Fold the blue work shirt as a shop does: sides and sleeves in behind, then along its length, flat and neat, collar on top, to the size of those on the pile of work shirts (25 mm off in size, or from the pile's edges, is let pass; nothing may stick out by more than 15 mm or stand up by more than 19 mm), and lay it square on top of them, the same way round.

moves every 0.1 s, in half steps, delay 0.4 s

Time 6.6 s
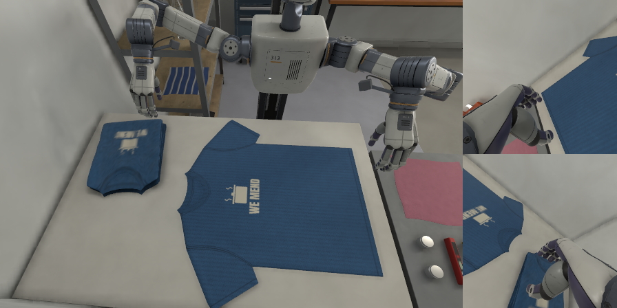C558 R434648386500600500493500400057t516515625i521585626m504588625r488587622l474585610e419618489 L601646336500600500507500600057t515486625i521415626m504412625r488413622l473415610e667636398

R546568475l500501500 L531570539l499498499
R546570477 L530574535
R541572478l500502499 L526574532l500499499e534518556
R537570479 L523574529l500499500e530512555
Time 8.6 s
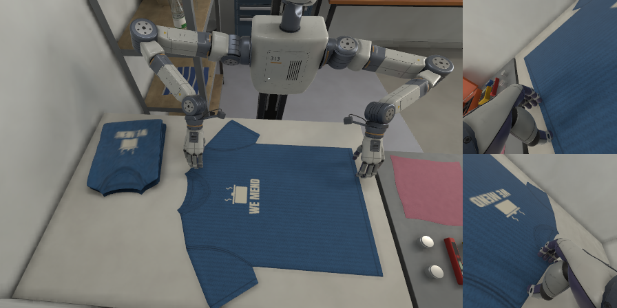C558 R464705370500600500493500400061t514509625i521585626m504585625r488586622l474583611e415624453 L620705359500600500507500600062t515492625i521414626m504415625r488414622l473415610e689653433

R498514498 L492516498l500499500
R500510500l500501500 L496510499
R502508500l499506498 L500506500l500498499
R500508500 L500506500
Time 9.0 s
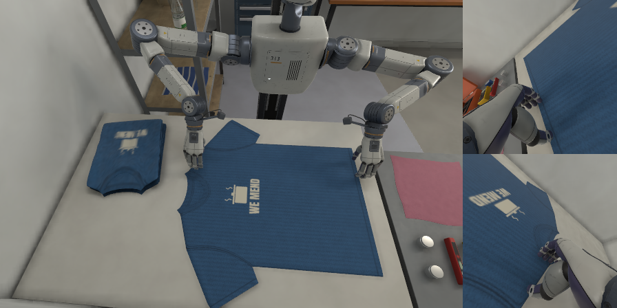C558 R464706370500600500493500400061t514509625i521585626m504585625r488586622l474583611e415624452 L619706359500600500507500600062t515492625i521414626m504415625r488414622l473417611e689654432

R500506500 L500506500l500499499
R500506500l500501500 L500506500l500499500
R500506500 L500506500l498494498
R500506500 L500508500
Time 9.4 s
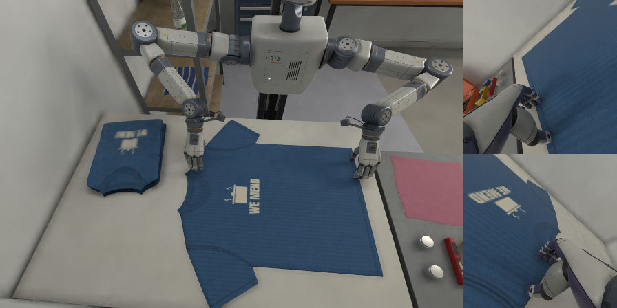C558 R464708369500600500493500400061t514509625i521585626m504585625r488586622l473585610e415625451 L618708359500600500507500600062t515492625i521414626m504415625r488414622l474417611e689654432

R500506500l499502499 L500508500
R500508500 L500506500l500499500
R500508500 L500506500
R500508500l500501500 L500506500
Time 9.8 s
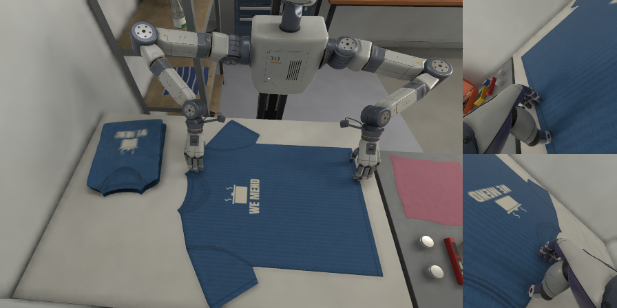C558 R464710369500600500493500400061t514509625i521585626m504585625r488586622l473585610e415625451 L618710359500600500507500600062t515492625i521414626m504415625r488414622l473416610e689655431

Rl500501500 L500506500l500498499
Rt501500499i500500499m500501500 Lt500501499i500500499
Rl500502499
Ll500499500
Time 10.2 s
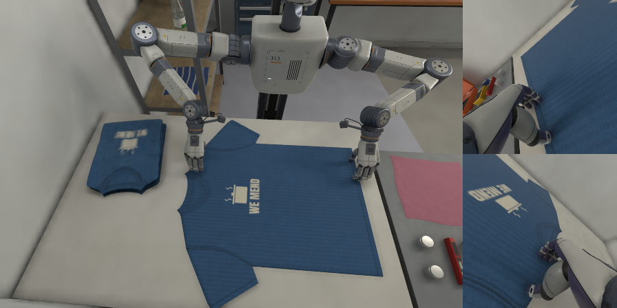C558 R464710369500600499493499400062t514508625i521585626m504585625r488586622l473584611e415626450 L618710359500600500507500600062t515492625i521414626m504414625r488414622l473415610e689655431

Rt501506500i500494500m500496500r500495500l499502499 Lt500494500i500506500m500505500r500505500l499497499
Rm500495501
R500508502t500506501i500494501r500495500l499503498 L500506500t500494500i500506500m500505500r500505500
Rt500505500i500495500m500495500r500495500l499503498 Lt500495500i500505500m500505500r500505500
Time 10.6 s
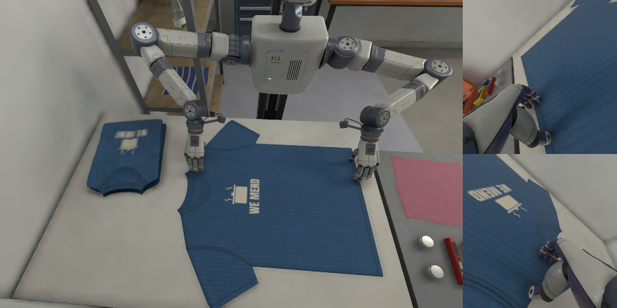C558 R464710369500600499493499400062t515508624i521585625m504585625r488586622l474583611e415626450 L618710359500600499507501600063t515492624i521414625m504415625r488414622l474417611e689655431

Rt500505500i500495500m500495500r500495500l499503498 L500508500t500495500i500505500r500505500l499497498
Ri500495500m500495500r500495500l499503498 Li500505500m500504500r500505500l499497498
Rt500504500i500495500m500495500r500495500l499508498 L500506500t500496500i500505500m500504500r500505500l499492498
Rt500504500i500495500m500495500r500495500 Lt500496500m500504500r500505500
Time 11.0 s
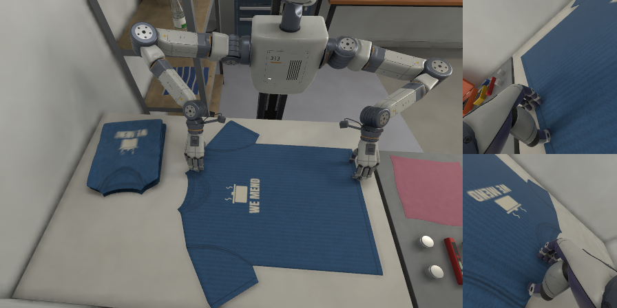C558 R464710369500600499493499400053t515512624i521580625m504581625r488580622l474583611e415626450 L618710359500600500507500600053t515487624i521420625m504419625r488420622l474417611e689655431

R498506502t500504500i500495500m500496500r500495500 Lt500496500i500504500m500504500r500505500
R498508502t500504500i500495500m500496500r500495500 Lt500501500i500504500m500504500r500505500
Rt500504500i500495500m500496500r500495500 Li500504500r500505500
Rt500504500i500495500m500496500r500495500 Li500504500m500504500r500505500
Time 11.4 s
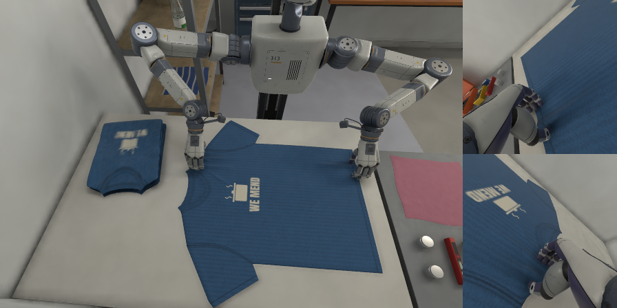C558 R464710369500600499493499400044t515516624i521575625m504574625r488574622l473586610e415626450 L618710359500600500507500600044t515484624i521425625m504424625r488426622l473413610e689655431

Rt500504500i500495500m500496500r500495500 Li500504501m500504501r500505500
Rt500504500i500495500m500496500r500495500 Lr500505500
R500506502t500504500i500495500m500496500r500495500 Li500505500m500504501r500505500
Rt500504500i500494500m500496500r500495500 Li500507499m500505500r500505500
